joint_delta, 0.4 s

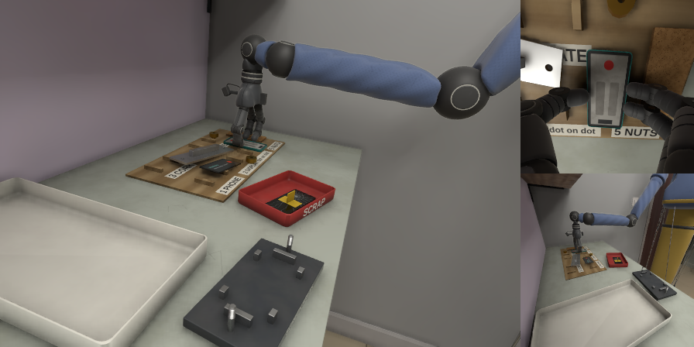R joints 27 14 21 68 18 -98 75, 806 -636 18, 0 0 -100, -47 -88 0, 48, tips 0 -36 161, 15 34 161, -15 34 161. Torso joints 930. Base. Camera 919 308 318, -16 -91 -39, -99 13 11

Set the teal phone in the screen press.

R497502497518494488490485t500513494i500489496m500489496 B500500500
